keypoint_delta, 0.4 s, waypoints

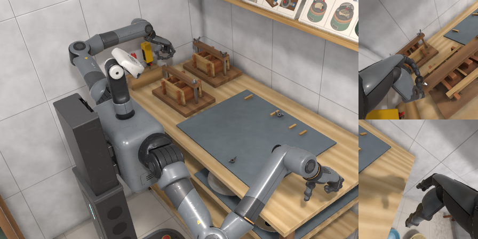R 350 1043 924, 0 100 0, 93 0 37, 90, tips 16 -8 123, 28 97 126, 6 101 125, -13 41 67. L -187 979 1835, -1 99 -11, -88 -6 -47, 9, tips 18 -28 108, 25 -62 109, 6 -44 65, -13 -42 58. Base. Camera 1163, -7 60 80, 99 12 0

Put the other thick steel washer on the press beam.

R500500500496500498504500501t500500500i500505499m500500500r500500500 L500506500508501504492500496t501497498i500504498m500500500r500501501 B500500500
